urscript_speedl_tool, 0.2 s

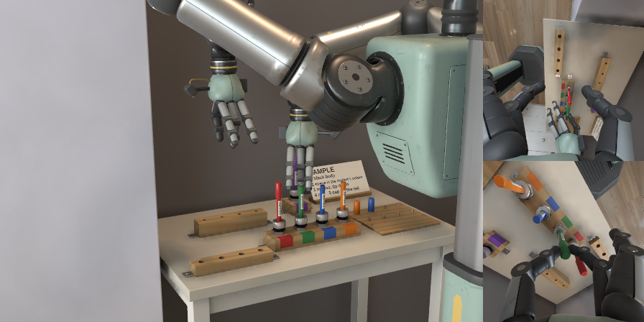R 143 482 1563, 0 99 -10, -18 -10 -98, 9, tips 0 -12 143, 23 77 145, 0 14 147, -23 85 142. L -41 348 1450, 1 100 -5, -41 5 91, 59, tips 0 39 144, 23 -103 129, 0 -38 147, -23 -102 129. Base. Camera 647, 0 27 96, 100 2 0

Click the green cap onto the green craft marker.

speedl(in_tool([-0.002, -0.004, 0.007, 0.00, 0.00, 0.00]), a=5) # right
rq_move(255) # right
set_thumb([0.000, 0.000, 0.000]) # right
set_index([0.000, 0.000, 0.000]) # right
set_middle([0.000, 0.000, 0.000]) # right
set_ring([0.000, 0.000, 0.000]) # right
speedl(in_tool([0.000, 0.000, 0.000, 0.00, 0.00, 0.00]), a=5) # left
rq_move(134) # left
set_thumb([0.000, 0.000, 0.000]) # left
set_index([0.000, 0.000, 0.000]) # left
set_middle([0.000, 0.000, 0.000]) # left
set_ring([0.000, 0.000, 0.000]) # left
set_base([0.000, 0.000, 0.00])
